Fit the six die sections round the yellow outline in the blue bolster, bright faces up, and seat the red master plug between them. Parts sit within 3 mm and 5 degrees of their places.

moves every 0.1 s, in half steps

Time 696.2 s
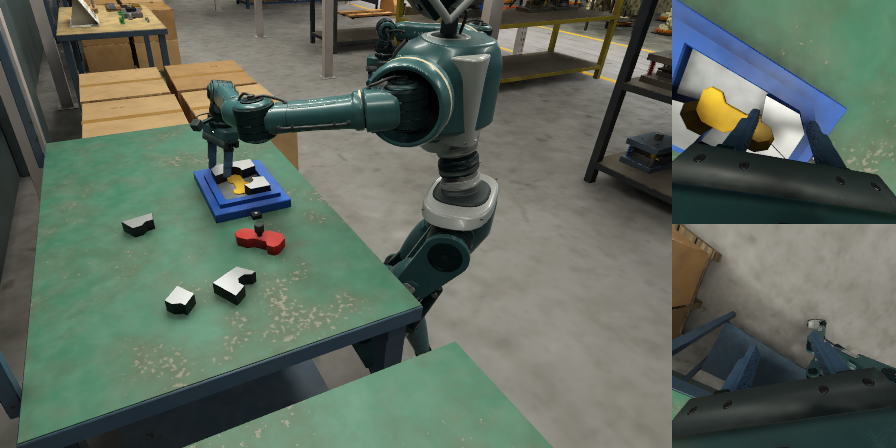C532 R539628656500600500597501474070e615579653 L419651542490598485431504572066e457589483

hold
L500498500
L502488498
L502476498
L500462500
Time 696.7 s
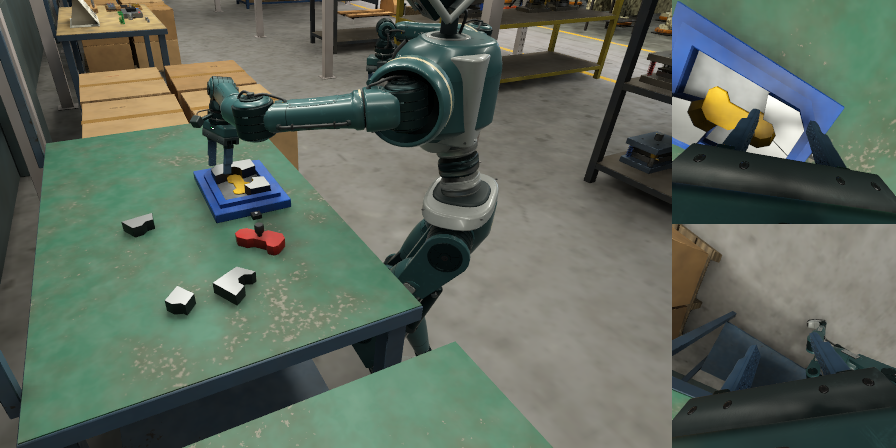C532 R539628656500600500597501474070e615579653 L420648542490598486431504572066e457588482

L497458495500500500497
L490466481
L477480462502502498500
L462492439502504498500
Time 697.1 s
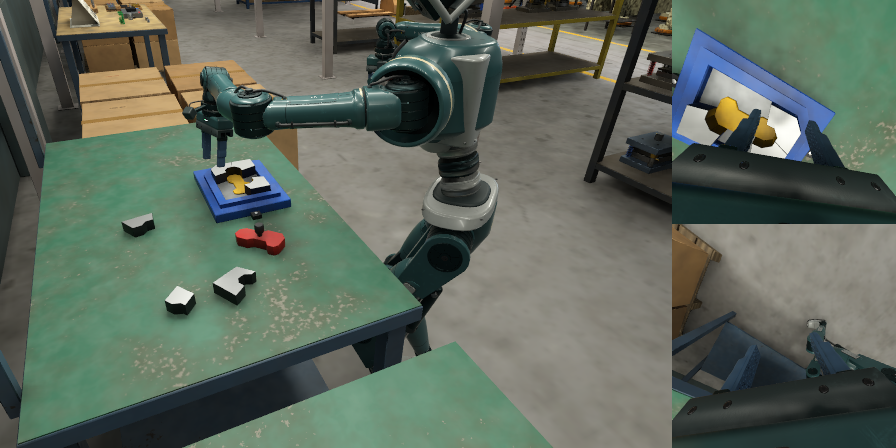C532 R539628656500600500597501474070e615579653 L416642537491599487432503573063e456585479

L450500420502506498500
L439502401504506499500
L433502392504506499500
L430500387504506499500
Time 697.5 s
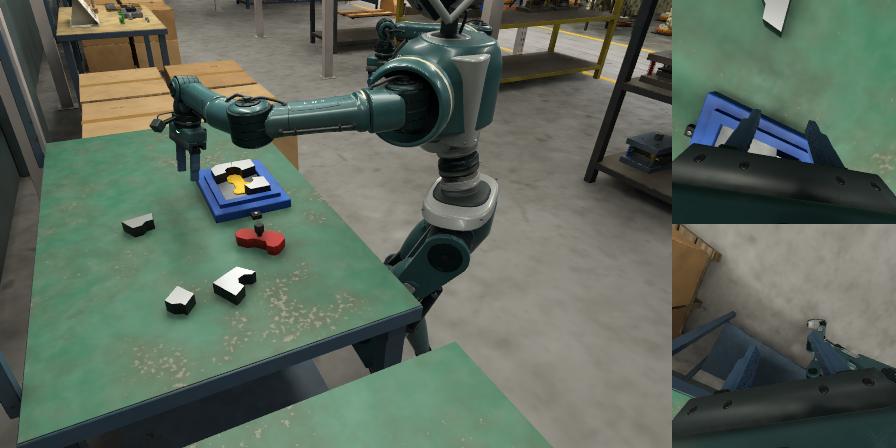C532 R539628656499600500597501474070e615579653 L405642518491599489435502576063e457585466

L430500389504508499500
L430500389504508499500
L433500394502506498500
L442500406502504498500
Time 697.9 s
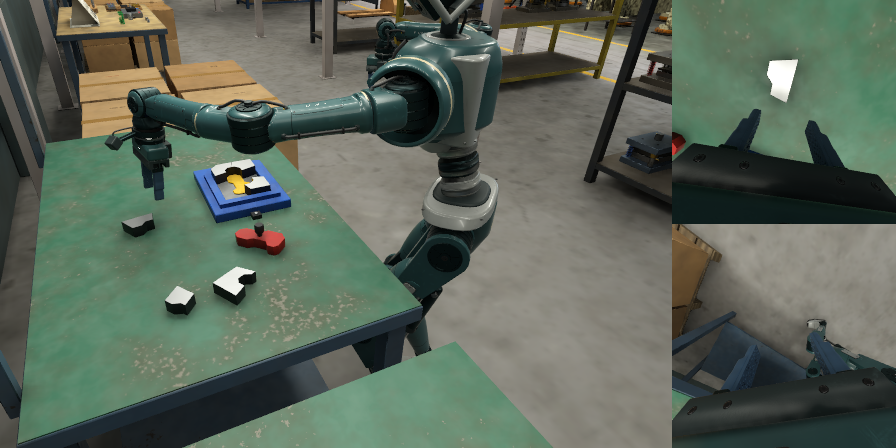C532 R539628656499600500597501474070e615579653 L389642492492599493439500579063e459585459

L455504425502504500500
L468520448502504500500
L480532471
L490530490
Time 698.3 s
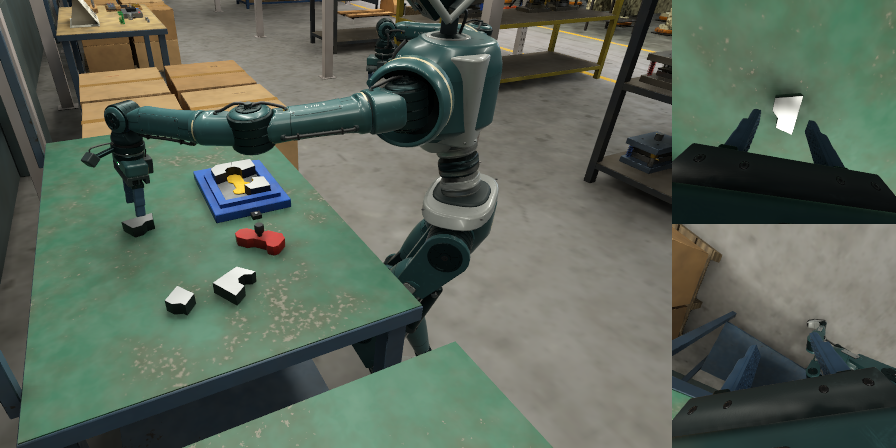C532 R539628656500600500597501474070e615579653 L383647482493600495441499580063e459586461

L498518500
L500508500
hold
hold
hold
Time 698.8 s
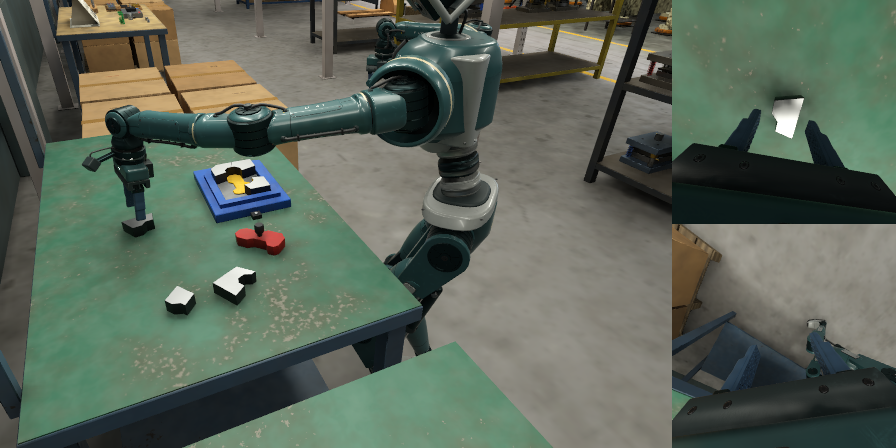C532 R539628656500600500597501474070e615579653 L383648482492600495440499580063e458587462

L500500500
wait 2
L498510502500502500496
L498522502
L497530503
L498532502500500502500
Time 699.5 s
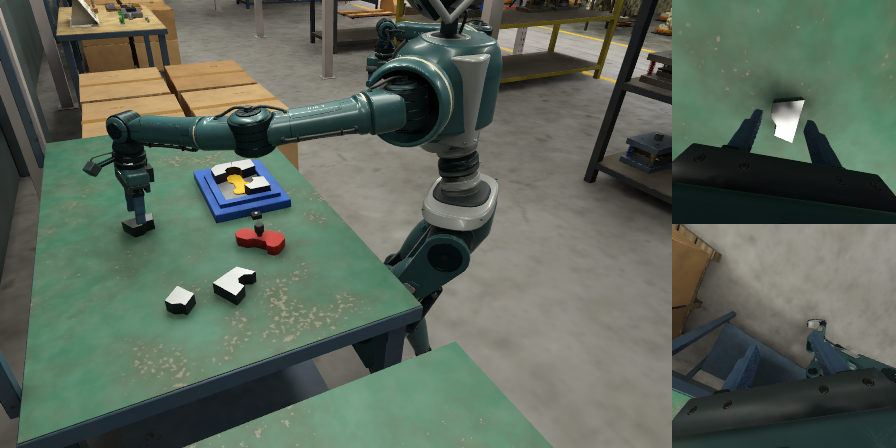C532 R539628656500600500597501474070e615579653 L383652482492600495441499581059e458589464

L500528502
L500524498
L500518500
L498510500500500500460
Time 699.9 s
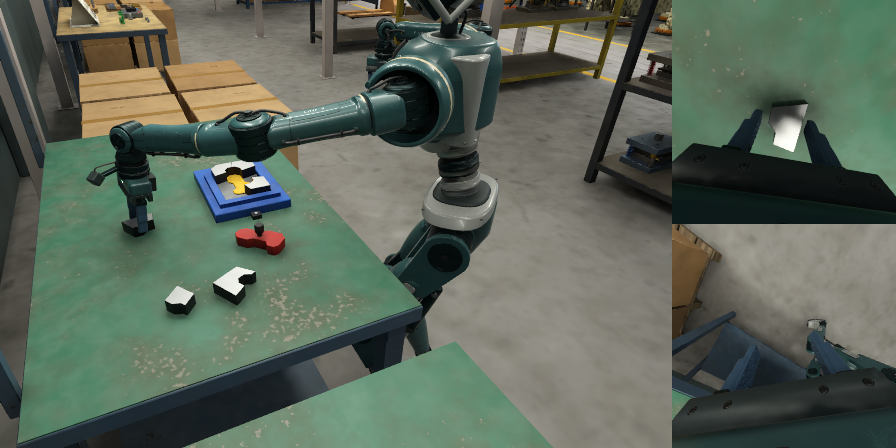C532 R539628656500600500597501474070e615579653 L383657483491599495441499581059e459591464

L500504502500500500460
L500500500500500500460
L500500500500500500460
L500500500500500500490
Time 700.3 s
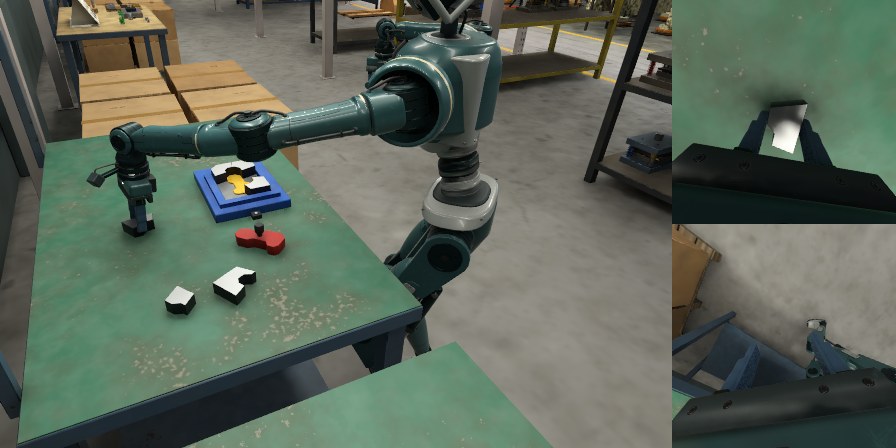C532 R539628656500600500597501474070e615579653 L383658483491600495441499581043e458591465

L500500500500500500490
L500498500500500500490
L500492500
L500480500
L500456500
L502436502
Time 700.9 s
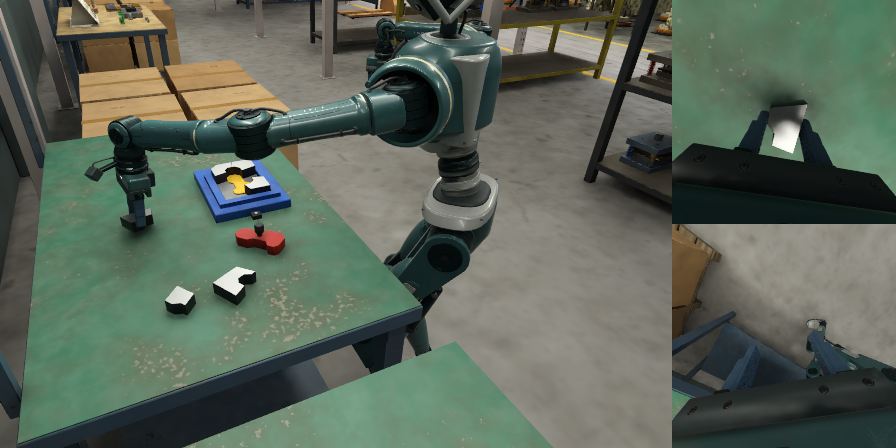C532 R539628656500600500597500474070e615579653 L383653483492600495441499581043e458590464

L512424511500510500500
L526428524500522500500
L546446543500538500500
L563470558500552500500
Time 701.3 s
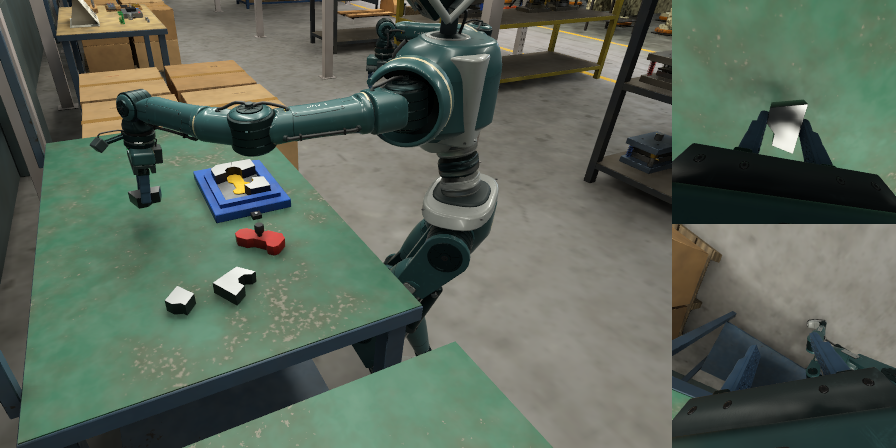C532 R539628656500600500597500474070e615579653 L389640489491599496459499591043e460584456

L578486574500566500500
L589494582500574500500
L595496590500578500500
L595498590498580498500e504496493
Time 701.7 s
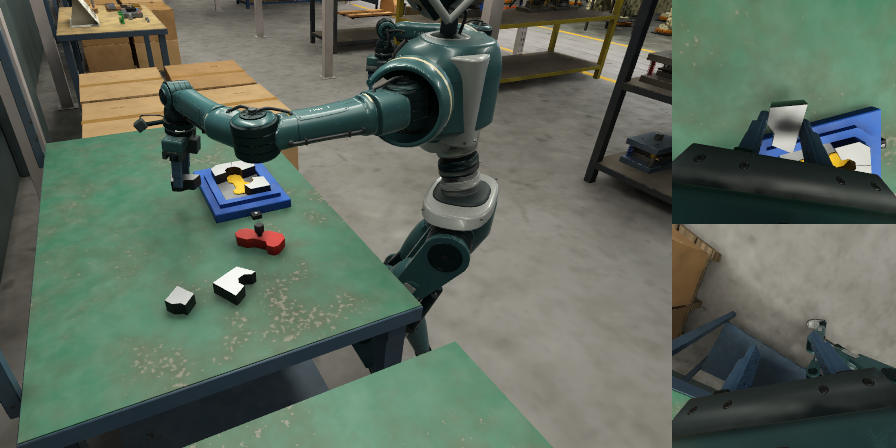C532 R539628656500600500597500474070e615579653 L408639507490599502512499599043e462584449

L597498590498580498500
L597498590500580500500
L597498590500580500500
L594498588500578500500
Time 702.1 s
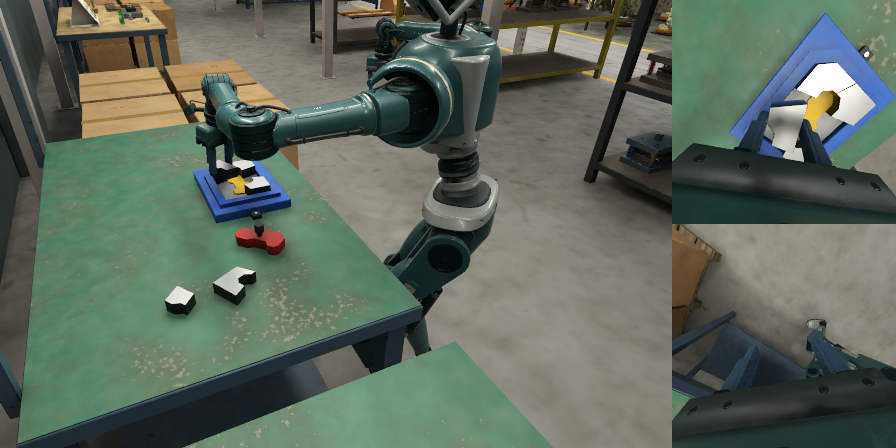C532 R539628656500600500597500474070e615579653 L426640523492600506559500581043e461584452

L583498579500570498500
L572498566500558498500
L552500546500540500500
L531504527500526500500
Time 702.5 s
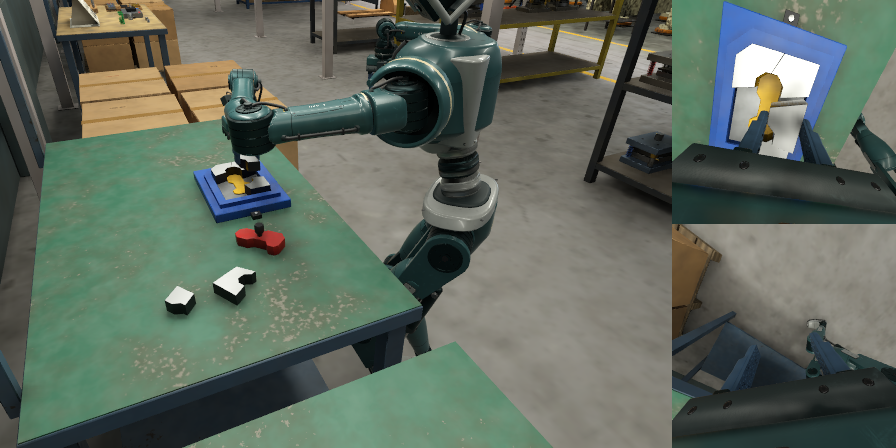C532 R539628656500600500597500474070e615579653 L441640538496600509588500547043e459585459

L516510514500514500500
L505512505
hold
L500500500
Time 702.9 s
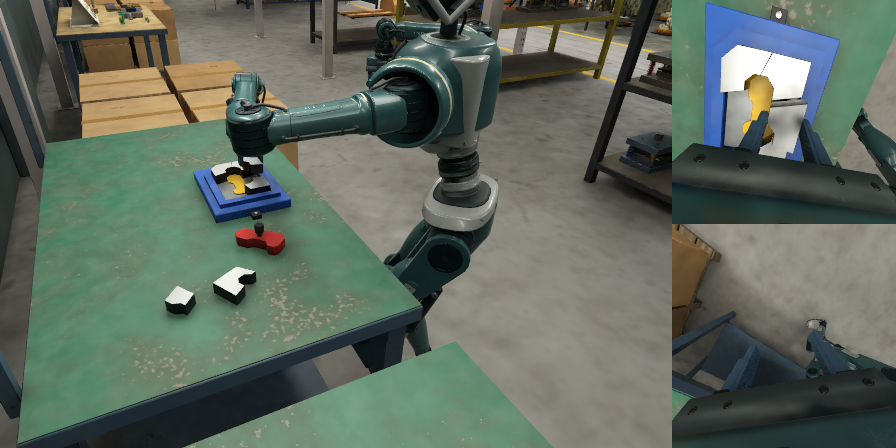C532 R539628656500600500597500474070e615579653 L442642539496600509590499543043e459587461

L500498500
hold
hold
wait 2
L500498498500500498500
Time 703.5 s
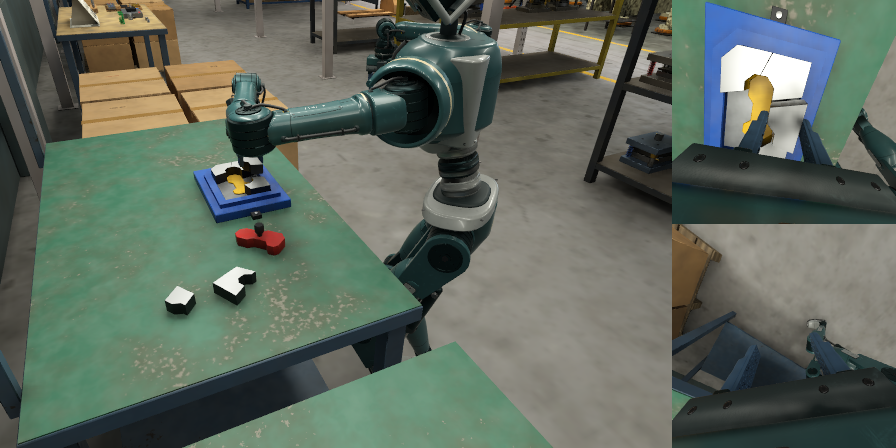C532 R539628656500600500597500474070e615579653 L442643539496600509590499543043e459587461

L498500498499500496500
L498502498
L500504500
L500506500
